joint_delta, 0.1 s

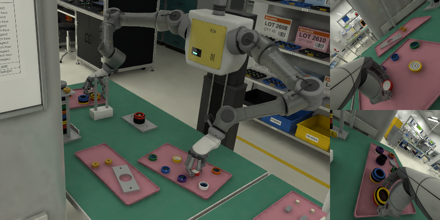R joints 49 77 -66 118 -141 78 -79, 525 -377 30, 0 0 -100, 79 -62 0, 57, tips 13 14 134, 25 87 136, 6 87 135, -11 44 71. L joints 30 74 -55 112 36 -46 57, 611 396 21, 0 0 -100, -100 8 0, 29, tips 15 -27 134, 26 -72 135, 7 -73 135, -11 -43 71. Torso joints 712. Base. Camera 1483 1000 755, -67 -61 -43, -70 71 9

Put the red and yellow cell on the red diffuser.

R500500500500500500500501t500500500i500501500m500500500r500500500 L500500500501500500500484t501487497i499506498m499506498r500500497 B500500500
